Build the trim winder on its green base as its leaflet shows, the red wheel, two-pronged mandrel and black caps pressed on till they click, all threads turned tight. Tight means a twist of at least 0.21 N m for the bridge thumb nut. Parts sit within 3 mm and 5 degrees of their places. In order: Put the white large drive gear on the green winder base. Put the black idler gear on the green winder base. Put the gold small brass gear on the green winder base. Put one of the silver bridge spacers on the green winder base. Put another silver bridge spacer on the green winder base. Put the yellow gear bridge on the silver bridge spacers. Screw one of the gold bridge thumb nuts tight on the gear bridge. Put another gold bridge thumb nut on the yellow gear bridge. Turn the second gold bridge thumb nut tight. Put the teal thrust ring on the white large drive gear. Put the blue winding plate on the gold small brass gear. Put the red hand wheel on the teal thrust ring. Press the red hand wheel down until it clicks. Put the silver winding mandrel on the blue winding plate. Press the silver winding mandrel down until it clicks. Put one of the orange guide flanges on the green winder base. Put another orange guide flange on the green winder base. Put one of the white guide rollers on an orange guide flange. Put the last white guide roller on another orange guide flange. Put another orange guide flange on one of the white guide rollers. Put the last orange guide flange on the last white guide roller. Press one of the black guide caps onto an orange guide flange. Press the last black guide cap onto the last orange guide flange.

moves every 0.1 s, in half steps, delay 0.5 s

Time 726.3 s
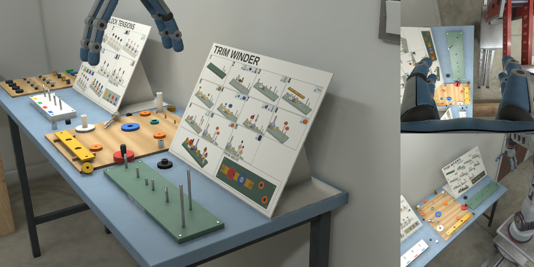C520 R471538461500600499415500448126t518426647i518574647m482574647r482426647e381448466

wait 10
Rt500504500i500496500m500496500r500504500
R500500500500498500500t500507500i500493500m500493500r500507500
Rt500510500i500490500m500490500r500510500
Rt500510500i500490500m500490500r500510500
Rt500509500i500490500m500490500r500510500
Rt500507500i500489500m500489500r500511500
Rt500505500i500489500m500489500r500511500
Rt500505500i500489500m500489500r500511500
Rt500506500i500489499m500489499r500511499
Rt500507500i500489494m500489494r500511494
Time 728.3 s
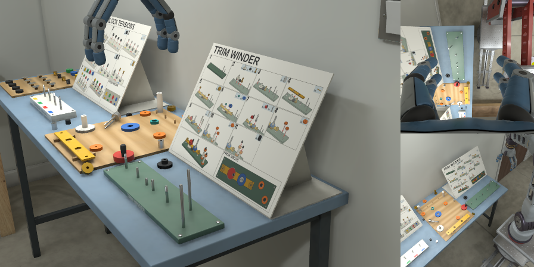C520 R471538461500600499415500447107t518438647i518562647m482562647r482438647e381448466

Rt500508500i500489490m500489490r500511490 B506500500
Rt500509498i500489486m500489486r500511486 B518500500
Rt500509494i500490488m500490488r500510488 B532500500
Rt500509491i500490493m500490493r500510493 B543500500
Rt500509488i500490497m500490497r500510497 B552500500
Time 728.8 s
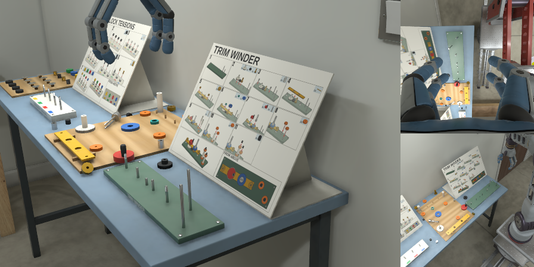C520 R471538461500600499415500447082t518448647i518546646m482546646r482454646e381448466

Rt500509489i500494500m500494500r500506500 B559500500
Rt500510493i500495500m500495500r500505500 B563500500
Rt500508496i500496500m500496500r500504500 B563500500
Rt500507499i500497500m500497500r500503500 B559500500
Rt500505500 B553501500
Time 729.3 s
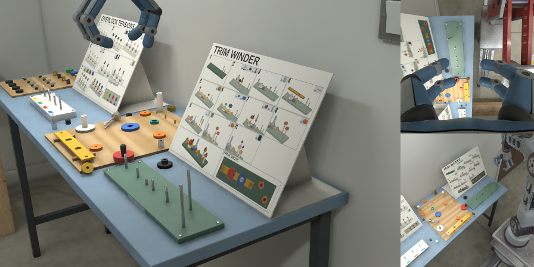C520 R464538474500600499415500447051t518462640i518529631m482529631r482471631e375448476

Rt500503500 B544501500
Rt500504499i500496498m500496498r500504498 B532500500
Rt500501500i500500499m500500499r500500499 B519499500
Rt500501500i500501500m500501500r500499500
Rt500501500i500502501m500502501r500498501
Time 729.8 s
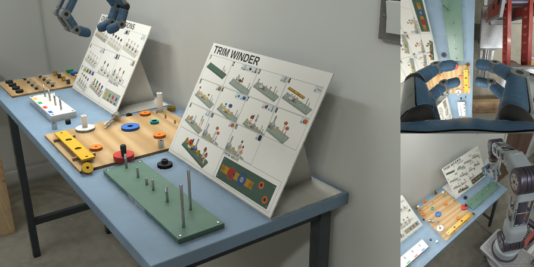C520 R447538502500600499415500447030t518475631i518521631m482521631r482479631e358448504

Rt500501500
hold
hold
hold
R500504500
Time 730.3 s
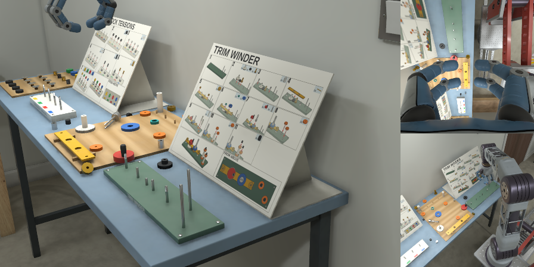C520 R440538512500600499415500447026t518478631i518520630m482520630r482480630e350448517

R499516502e499516504
R499530502e497534511
R497542505e499546513
R500552500e501546512
R500552500e502544510
R500544500e500542510
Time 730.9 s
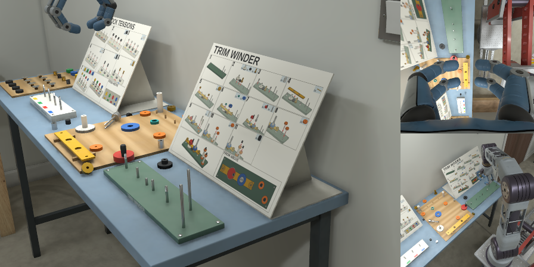C520 R440538512500600499415500447026t518479630i518521631m482521631r482479631e350448517

R502540500e500542508
R502540500e500542508
R500540500e500542508
R500540500e499542506
R501542498e501542506
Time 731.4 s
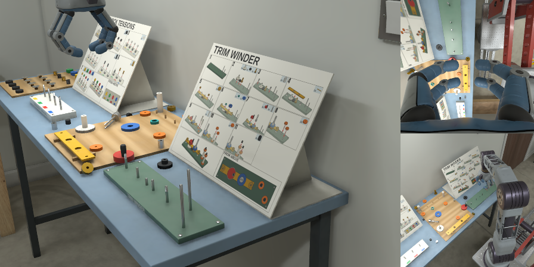C520 R440551513500600499415500447026t518479630i518521631m482521631r482479631e350459520

R501540498e501542506
R501540498e499542506
R500534498e497542505
R500522498e497536505
R500508500
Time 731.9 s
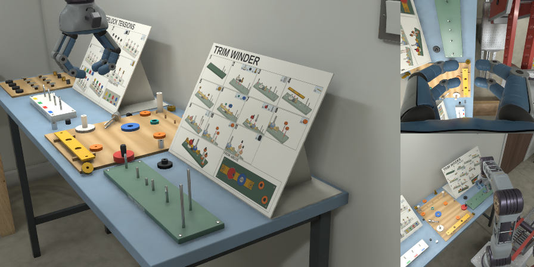C520 R440562512500600499415499447026t518479630i518521631m482521631r482479631e350470522

hold
hold
hold
hold
R494508518500498500500
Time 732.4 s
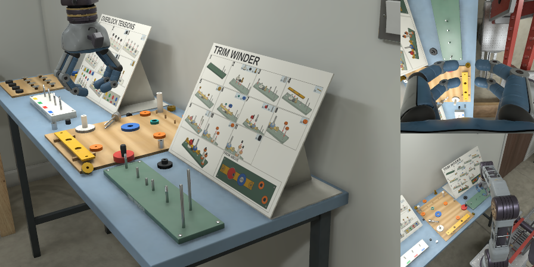C520 R440570512500600499415500447026t518479630i518521631m482521631r482479631e350481523

R485516541500494500500
R477524565500490500500
R471530583500486500500
R467536592500486500500
R467536592500486500500
R467536592502484500500
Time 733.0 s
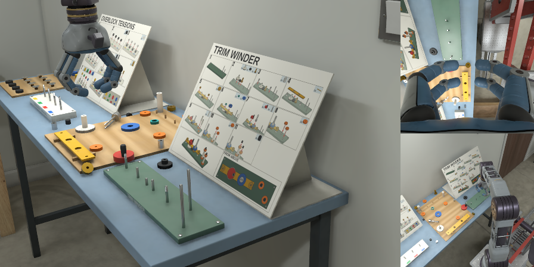C520 R440571513500600499415500447026t518479630i518521631m482521631r482479631e350482524

R467538594502484500500
R465538595502486500500
R465538595502486501500
R467538592502486501500
R469540594500486500500
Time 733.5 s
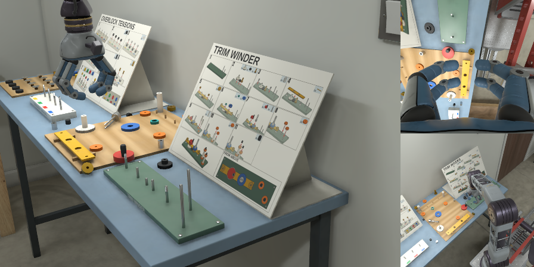C520 R432579535500600499422499437026t518479630i518521631m482521631r482479631e345480528

R467538594500484500500
R467538594502484500500
R467538592502486501500
R465538593502486501500
R467538592502486500500
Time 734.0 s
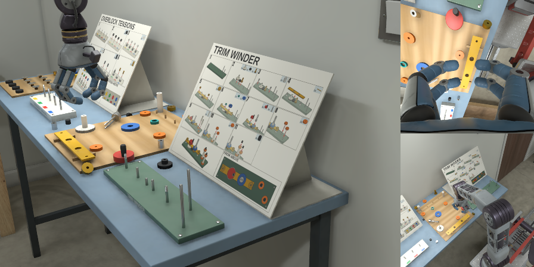C520 R423589560500600499432499427026t518479630i518521631m482521631r482479631e344481534

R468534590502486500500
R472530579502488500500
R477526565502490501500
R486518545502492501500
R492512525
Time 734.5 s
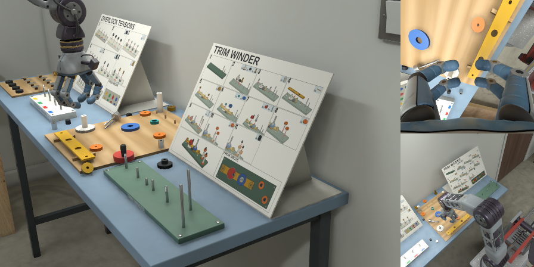C520 R414599585500600499442499418026t518479630i518521631m482521631r482479631e349483543

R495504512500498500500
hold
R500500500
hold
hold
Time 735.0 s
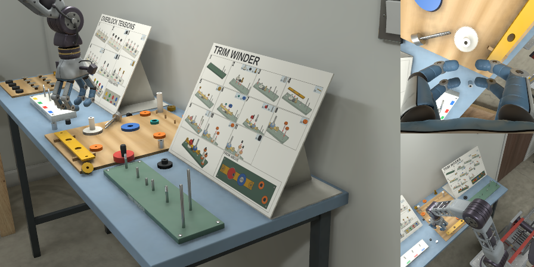C520 R407607605500600499451500413026t518479630i518521631m482521631r482479631e352486554

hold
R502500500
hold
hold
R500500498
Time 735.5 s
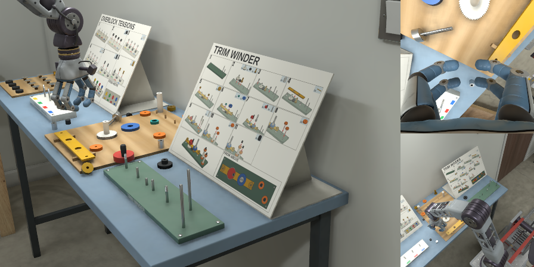C520 R406607606500600499452500412026t518479630i518521631m482521631r482479631e352487555

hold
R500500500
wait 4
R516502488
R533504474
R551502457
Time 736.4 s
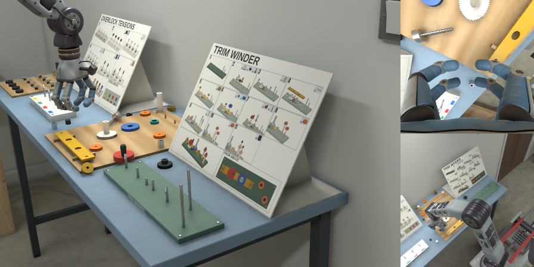C520 R407607606500600499452500412026t518479630i518521631m482521631r482479631e353487555

R561498448
R561494448
R552494459500500500500
R534498471
R520504483
hold
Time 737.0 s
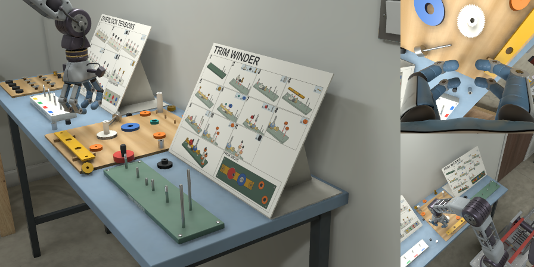C520 R415608599500600500452500412026t518479630i518521631m482521631r482479631e355487554

hold
hold
R500500500
hold
hold
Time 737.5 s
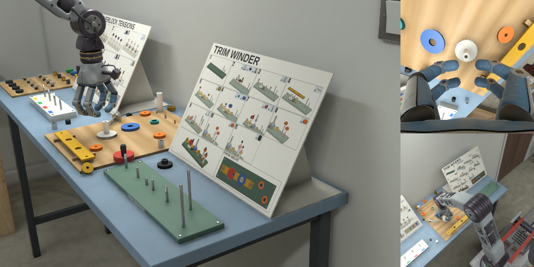C520 R425608591499600500452500412026t518479630i518521631m482521631r482479631e361488551

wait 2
R502514500
R504528499
R504534499
R504530499
R502524500
R500518500
R500512500
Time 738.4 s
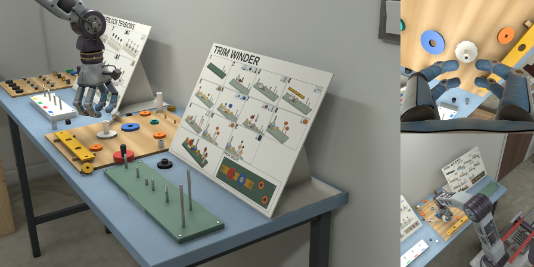C520 R425608591500600500452500412026t518479630i518521631m482521631r482479631e361489551

hold
hold
hold
Rt500504500i500497500m500497500r500503500
Rt500505500i500495500m500495500r500505500
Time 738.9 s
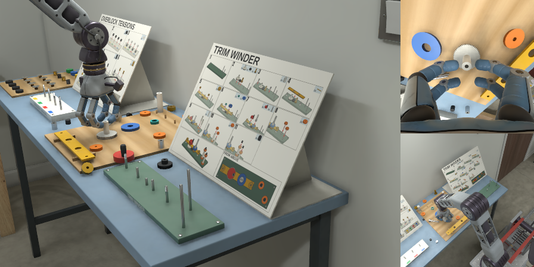C520 R426616591500600500452500412026t518479630i518521631m482521631r482479631e365491553

hold
Rt500503500i500495500m500495500r500505500
Rt500502500i500495500m500495500r500505500
Rt500502500i500495500m500495500r500505500
Rt500503500i500495500m500495500r500505500
Rt500501499i500496498m500496498r500504498
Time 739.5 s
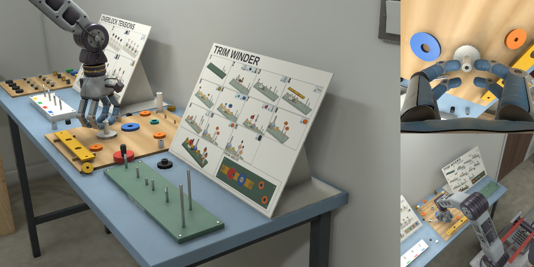C520 R426616591500600500452500412019t518483630i518518631m482518631r482482631e366491553

Rt500508494i500487491m500488492r500512492
Rt500513490i500479484m500481486r500519486
Rt500514490i500479485m500482487r500518487
Rt500515492i500477486m500483490r500517490
Ri500478486m500484490r500516490
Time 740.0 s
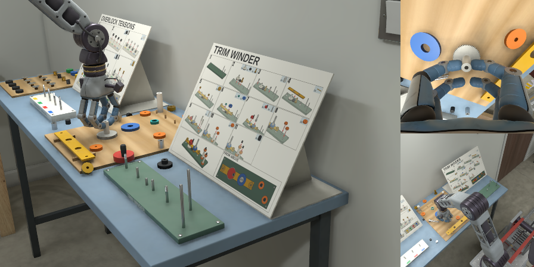C520 R426616591500600500452500412011t518485631i518513631m482511631r482489631e366491553

Rt500513492i500479487m500485491r500515491
Rt500512493i500481488m500487492r500513492
R500490500t500509495i500484491m500491495r500509495
R501474498t500508496i500486493m500493496r500507496
R507466478t500507496i500488493m500494496r500506496
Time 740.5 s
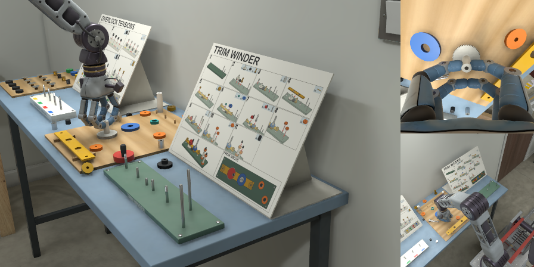C520 R426616591500600500452500412009t518487630i518512630m482506627r482494627e366491553

R520470446t500506497i500489494m500495497r500505497
R530478421m500496498r500504498
R533482408i500490495
R532480404t500505497m500497498
R530478404i500491495r500503498
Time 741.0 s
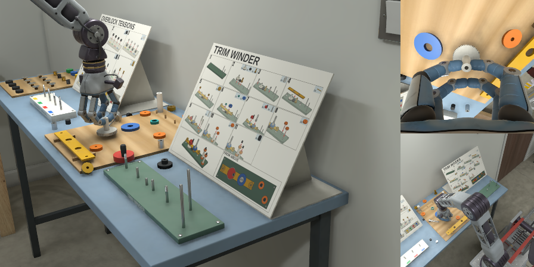C520 R426612589500600500452500412009t518487630i518512631m482506628r482494628e364490551

R530476404500500498500
R530474404
R530474404t500506497
R530478404
R532484402
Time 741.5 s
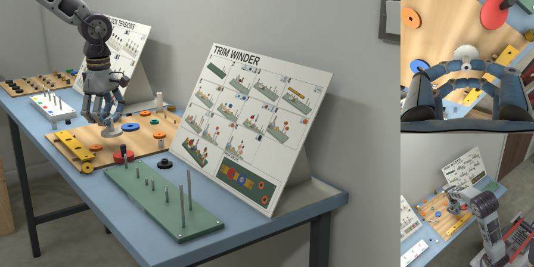C520 R434607568500600500452500412009t518486630i518512631m482506628r482494628e363488543

R532492404
R531504414
R526514430
R519520450
R510520473
